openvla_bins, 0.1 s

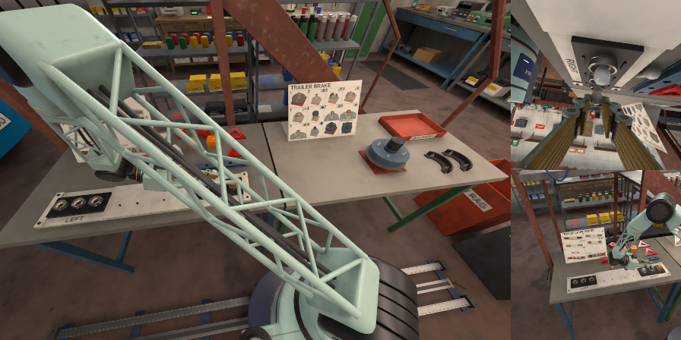R -182 40 722, 91 15 39, -14 -77 63, 24. Base. Camera 675, 0 -64 -77

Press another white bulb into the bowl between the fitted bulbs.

128 128 128 128 128 128 22 128 128 128
